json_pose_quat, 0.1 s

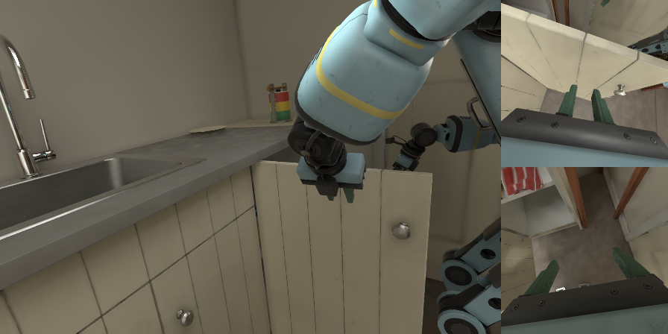R 309 -250 677, 49 0 -87, -2 -100 -1, 100. L 304 329 840, 5 -63 -77, -100 -7 -1, 28. Base. Camera 127 837 1064, 60 -75 -26, -79 -60 -12
{"right": {"position": [0.309, -0.250, 0.677], "rotation": [0.000, -0.968, 0.009, -0.252], "gripper": 0.100}, "left": {"position": [0.304, 0.329, 0.840], "rotation": [0.227, 0.690, -0.641, 0.248], "gripper": 0.028}, "base": [0.000, 0.000, 0.000]}

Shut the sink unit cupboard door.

{"right": {"position": [0.309, -0.249, 0.677]}, "left": {"position": [0.304, 0.322, 0.814], "rotation": [0.226, 0.690, -0.642, 0.248]}}
